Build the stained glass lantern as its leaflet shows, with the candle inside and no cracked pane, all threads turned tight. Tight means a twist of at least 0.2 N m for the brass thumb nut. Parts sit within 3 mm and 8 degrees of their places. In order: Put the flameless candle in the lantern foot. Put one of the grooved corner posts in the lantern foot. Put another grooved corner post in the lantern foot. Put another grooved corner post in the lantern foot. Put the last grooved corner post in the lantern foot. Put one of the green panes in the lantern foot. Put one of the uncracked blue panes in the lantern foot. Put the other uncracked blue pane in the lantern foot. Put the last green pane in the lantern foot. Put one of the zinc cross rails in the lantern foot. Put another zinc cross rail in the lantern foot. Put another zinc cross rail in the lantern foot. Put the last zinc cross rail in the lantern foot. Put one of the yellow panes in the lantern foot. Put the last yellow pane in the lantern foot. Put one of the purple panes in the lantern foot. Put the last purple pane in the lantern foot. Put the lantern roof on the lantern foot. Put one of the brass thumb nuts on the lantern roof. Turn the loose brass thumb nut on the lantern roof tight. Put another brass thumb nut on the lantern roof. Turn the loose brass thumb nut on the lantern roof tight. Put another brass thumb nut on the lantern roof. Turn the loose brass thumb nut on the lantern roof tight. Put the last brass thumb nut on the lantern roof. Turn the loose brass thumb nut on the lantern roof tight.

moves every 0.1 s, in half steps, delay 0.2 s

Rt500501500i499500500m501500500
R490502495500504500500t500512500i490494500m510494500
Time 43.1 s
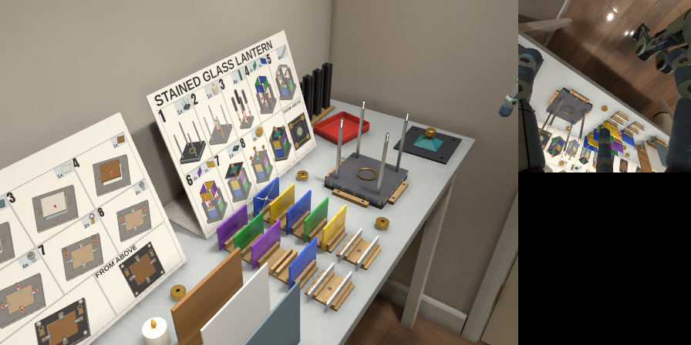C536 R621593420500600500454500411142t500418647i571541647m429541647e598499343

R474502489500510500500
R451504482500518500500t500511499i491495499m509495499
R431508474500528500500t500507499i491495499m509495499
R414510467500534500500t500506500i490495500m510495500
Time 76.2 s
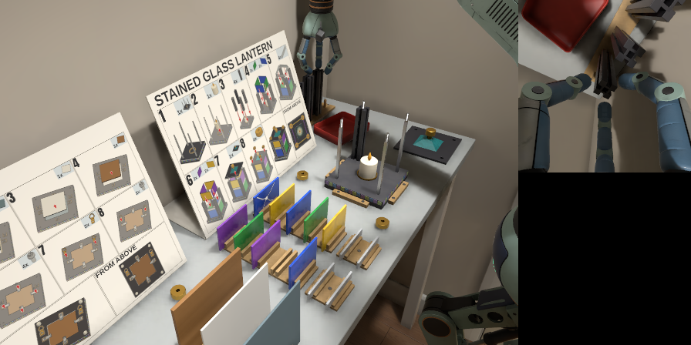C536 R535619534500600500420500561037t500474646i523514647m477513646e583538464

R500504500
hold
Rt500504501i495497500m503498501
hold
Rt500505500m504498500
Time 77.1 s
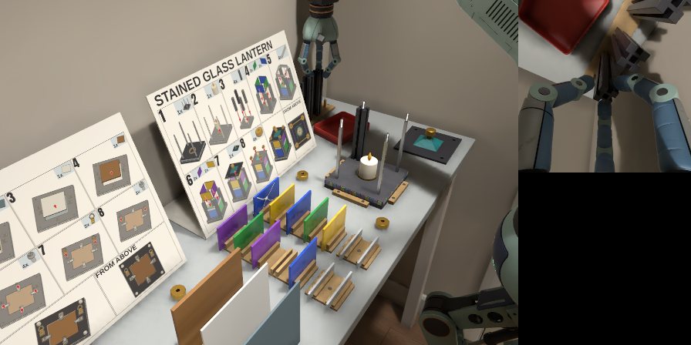C536 R535622534500600500420500561027t500479647i518511647m481511647e582539464

Rt500502499i497499498m504499498
Rt500507497i489494495m511494495
Rt500511495i481490491m518490491
Rt500514493i478488488m522488488
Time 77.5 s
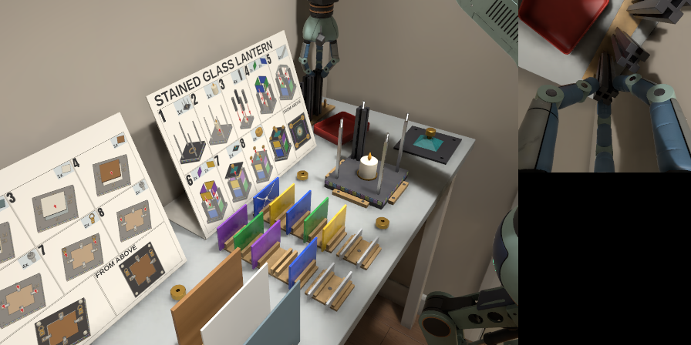C536 R535622534500600500420500561021t500484647i517510647m482510647e582539464

Ri479490488
Rt500513493m521491489
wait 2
R500482500
R500464500
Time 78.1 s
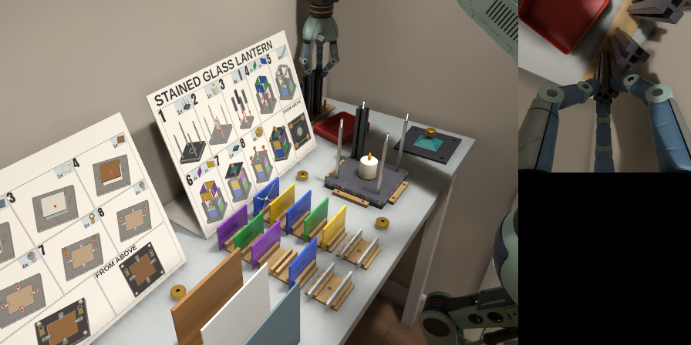C536 R535622534500600500420500561017t500486646i516508647m484508646e582539464

R500452500
R503448497
R509454489i479491488m521492489
R517460477
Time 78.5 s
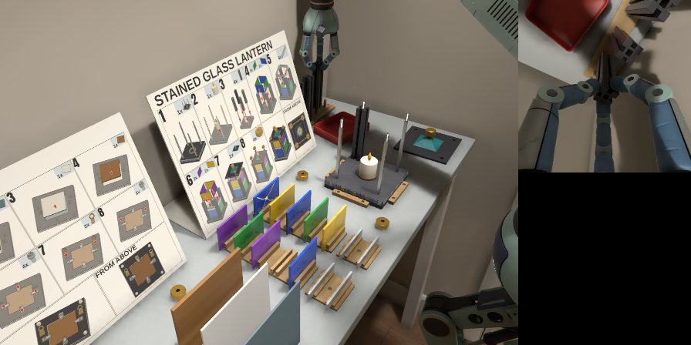C536 R535615534500600500420500561017t500486646i516508647m484508646e583537463

R526462455
R533462432
R527460416m522493489
R516458407
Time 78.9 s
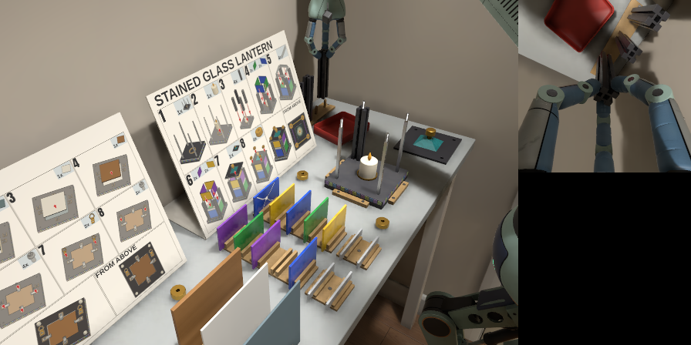C536 R539606528500600500420500561017t500486646i516508647m484508646e587528457

R504458402500500500500
R494458398
R491458398
R490460399499500501500
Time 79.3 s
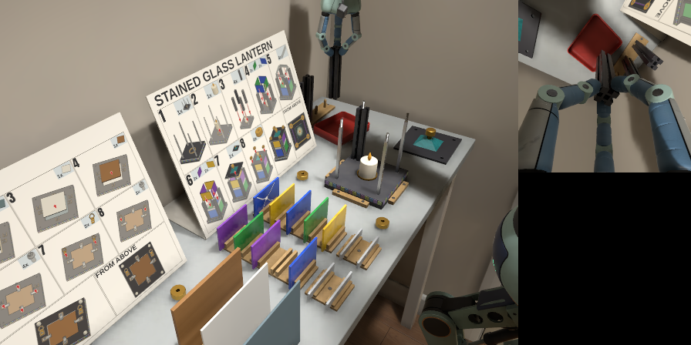C536 R543597509499600501421499561017t500487645i516508647m484508647e593512441

R491460400
R490460399
R490460399
R490460399499500501500t500511494i478492488m523493488
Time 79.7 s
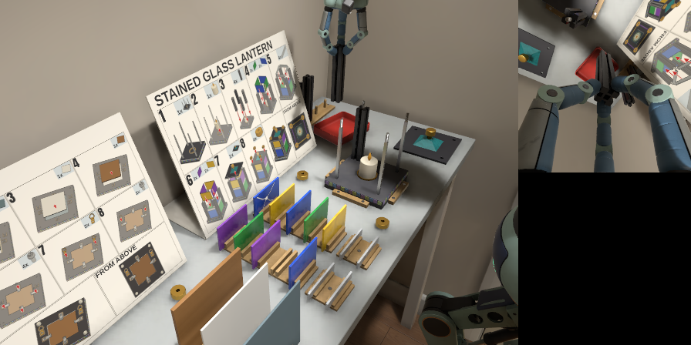C536 R541588486498600502421498561017t500487645i516508647m484508647e600502426

R491460403
R491462406
R491470422
R493480442
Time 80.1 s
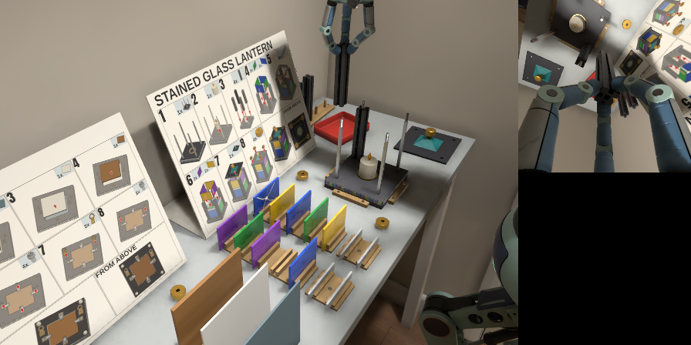C536 R539580464498600502421497561017t500487645i516509647m484508647e609497414

R496500466
R498514483499500501500
R499512493
Rt500510495m523494488
